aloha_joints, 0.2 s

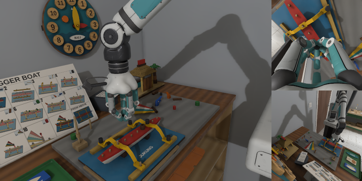R joints -27 21 107 0 52 111, 513 234 154, 1 0 -100, 11 -99 0, 10, tips 0 -12 146, 12 -4 146, 8 11 146, -7 11 146, -12 -4 147. Torso joints 661. Base. Camera 119 589 432, 64 -69 -35, -75 -66 -6
[-0.477, 0.368, 1.861, -0.004, 0.907, 1.942, 0.06, 0.000, -0.012, 0.146, 0.012, -0.004, 0.146, 0.008, 0.011, 0.146, -0.007, 0.011, 0.146, -0.012, -0.004, 0.147, 0.661, 0.000, 0.000, 0.000]

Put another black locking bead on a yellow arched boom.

[-0.557, 0.389, 1.845, 0.004, 0.902, 2.017, 0.00, 0.000, -0.005, 0.142, 0.001, 0.000, 0.139, 0.001, 0.001, 0.140, -0.002, 0.001, 0.140, 0.001, 0.000, 0.139, 0.660, 0.000, 0.000, 0.000]
